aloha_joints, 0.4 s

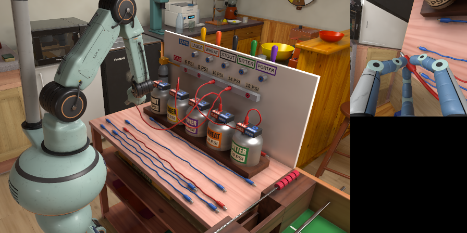R joints -9 31 132 109 47 15, 411 245 197, 26 75 -61, -22 -56 -80, 10, tips 0 -12 144, 12 4 145, -14 4 144. Torso joints 311. Base. Camera -305 -945 844, 57 67 -47, 78 -63 3
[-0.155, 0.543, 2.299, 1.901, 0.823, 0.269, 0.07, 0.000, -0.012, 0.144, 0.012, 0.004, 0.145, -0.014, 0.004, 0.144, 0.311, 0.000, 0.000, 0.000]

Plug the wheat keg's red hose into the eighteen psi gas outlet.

[-0.019, 0.283, 2.411, 1.799, 0.791, 0.495, 0.00, 0.000, -0.005, 0.141, -0.005, -0.002, 0.135, 0.003, -0.002, 0.135, 0.311, 0.000, 0.000, 0.000]
